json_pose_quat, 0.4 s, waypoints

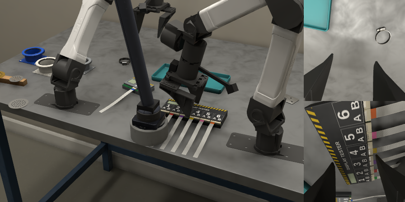R 132 -77 32, 1 24 -97, -100 1 -1, 75. L 419 185 114, -4 4 -100, 2 100 4, 75. Camera -841 -388 647, 79 35 -50, 40 -92 -2
{"right": {"position": [0.132, -0.077, 0.032], "rotation": [0.091, -0.697, 0.706, 0.082], "gripper": 0.075}, "left": {"position": [0.419, 0.185, 0.114], "rotation": [0.019, -0.008, -1.000, -0.022], "gripper": 0.075}}

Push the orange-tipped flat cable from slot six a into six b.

{"right": {"position": [0.133, -0.076, 0.026], "rotation": [0.093, -0.697, 0.706, 0.081], "gripper": 0.059}}
